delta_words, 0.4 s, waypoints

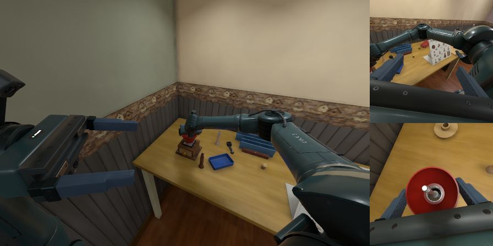R 27 470 606, -4 78 62, 100 0 6, 97. L -94 145 154, 94 22 27, 27 2 -96, 110. Base. Camera 613, 0 54 84, 100 0 0

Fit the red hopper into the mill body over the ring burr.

R down 8 tipaway 0 close 4 L right 0 B500500500
